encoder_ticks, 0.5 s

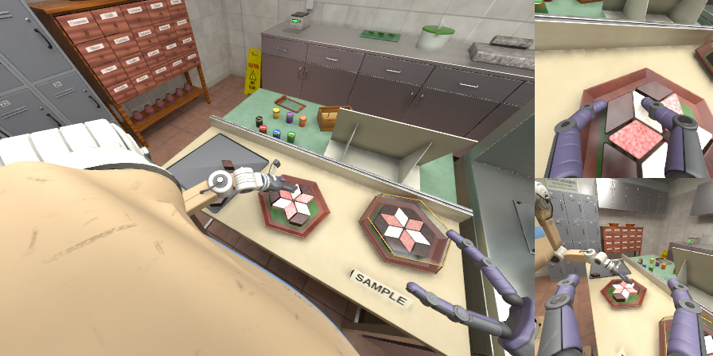R joints 8 38 -4 121 -60 20 138, 326 -109 299, 17 98 -7, 98 -17 -2, 126, tips 0 -74 146, 0 74 147. L joints -11 21 -2 107 -24 -37 133, 436 286 43, 76 -20 -62, -6 -97 23, 50, tips 0 34 146, 0 -33 146. Torso joints 619. Base. Head 44 52. Camera 68 52 631, 44 43 -79, 69 -72 0
2139,2484,2006,3430,1360,2278,3621,126,0,-74,146,0,74,147,1924,2289,2028,3260,1774,1632,3567,50,0,34,146,0,-33,146,619,0,0,2048,2547,2641

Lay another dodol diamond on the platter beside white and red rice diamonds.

2139,2484,2007,3431,1360,2278,3622,126,0,-74,146,0,74,147,1902,2286,2034,3335,1822,1550,3542,50,0,34,146,0,-32,147,619,0,0,2048,2547,2641
